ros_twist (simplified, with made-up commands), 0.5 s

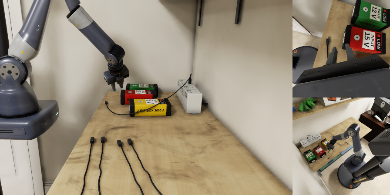R 431 244 943, -3 62 -79, 86 42 30, 29. Base. Camera 560 -882 1223, 2 96 -28, 100 -1 2

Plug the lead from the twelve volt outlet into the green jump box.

twist: {linear: {x: -0.097, y: -0.026, z: -0.060}, angular: {x: 0.12, y: 0.57, z: -0.45}}
gripper: {position: 0.029}
cmd_vel: {linear: {x: 0.000, y: 0.000}, angular: {z: 0.000}}
